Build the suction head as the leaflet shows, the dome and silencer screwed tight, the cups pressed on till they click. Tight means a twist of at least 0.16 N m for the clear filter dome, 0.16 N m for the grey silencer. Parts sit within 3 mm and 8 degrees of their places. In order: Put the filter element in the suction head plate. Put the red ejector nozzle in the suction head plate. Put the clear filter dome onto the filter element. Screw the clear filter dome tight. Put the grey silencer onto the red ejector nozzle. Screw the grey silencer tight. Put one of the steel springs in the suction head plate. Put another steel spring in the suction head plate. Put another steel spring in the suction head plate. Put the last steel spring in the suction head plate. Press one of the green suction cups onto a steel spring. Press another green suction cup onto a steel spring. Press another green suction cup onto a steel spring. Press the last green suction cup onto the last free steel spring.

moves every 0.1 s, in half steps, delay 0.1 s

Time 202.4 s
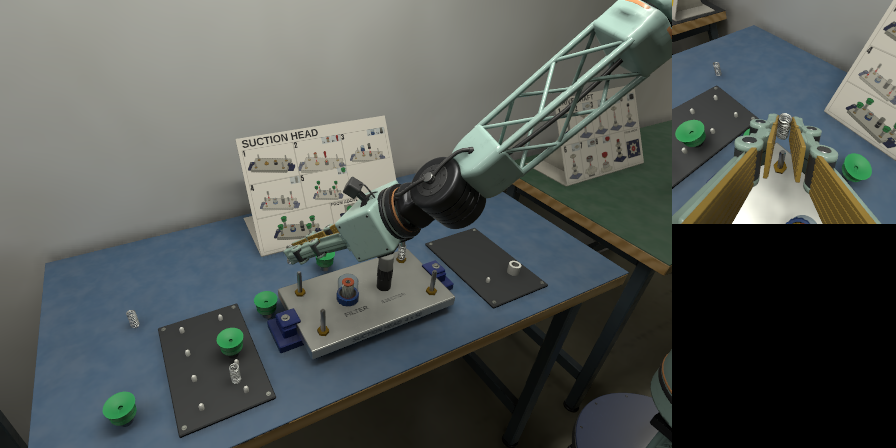C536 R483634418429560536546502589017e630503394

R514528499502490502500
R506530499
R502516498502498500500
hold
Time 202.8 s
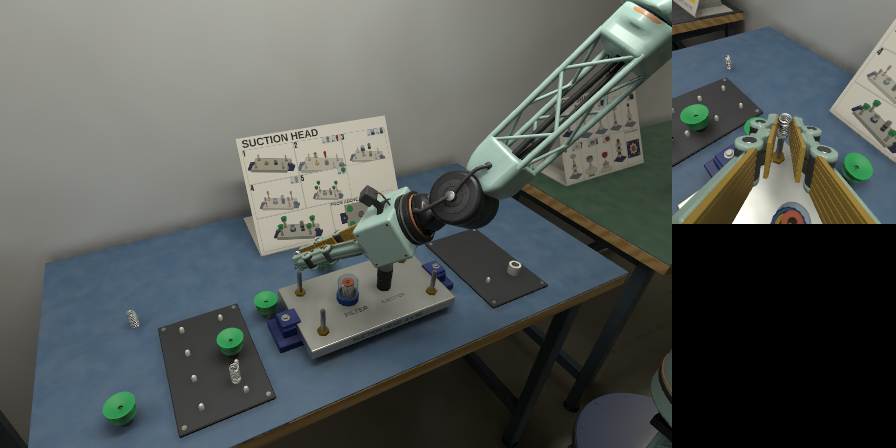C536 R486638418425558531538501592017e631503396

hold
hold
hold
R498504500
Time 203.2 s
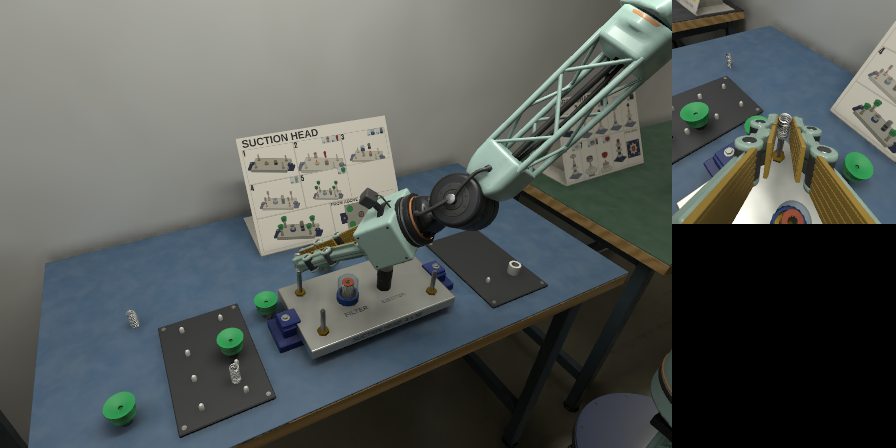C536 R486639418425558531538500593017e630503396

R498508500
R500512500
R500512500
R500516500
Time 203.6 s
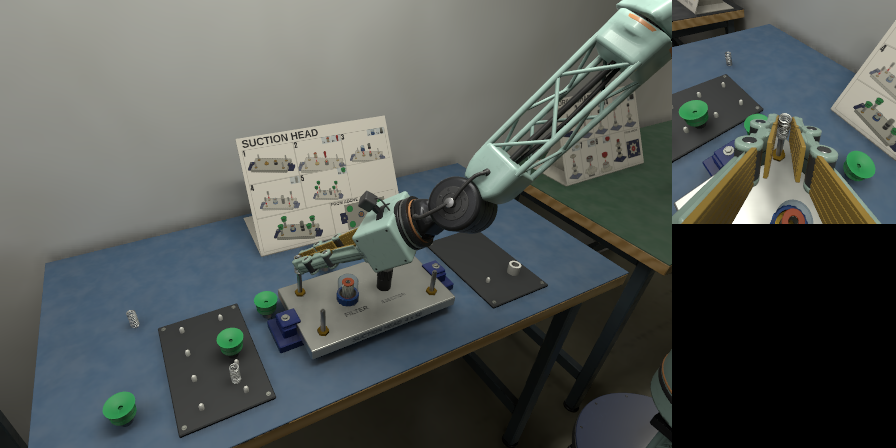C536 R486641418425558531538500593017e629504395

R500524500
R500528500
R500530500
R500530500
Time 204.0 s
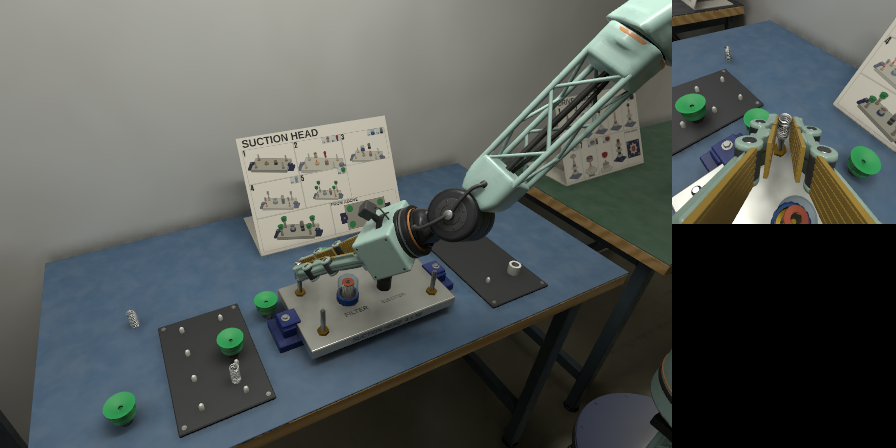C536 R486646418425558531538500593017e626507395

R500528500
R500524500
R500520500
R500518500
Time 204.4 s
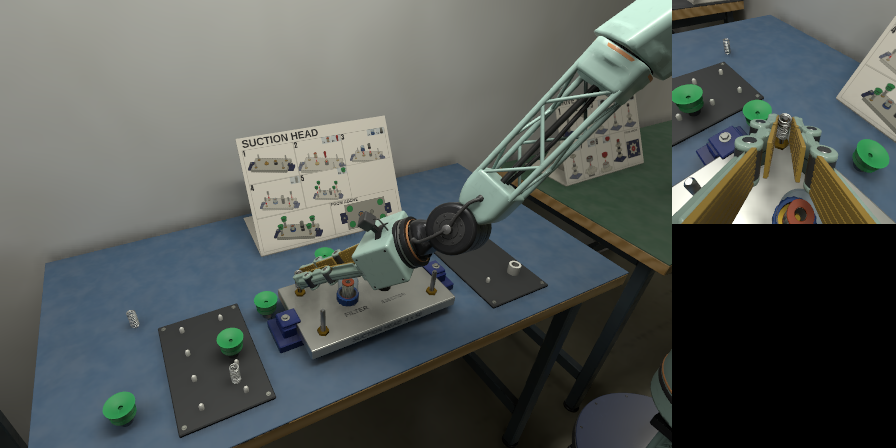C536 R486651418425558531538500593017e624509395

R500516500
R500512500
R500510500498500500500
hold
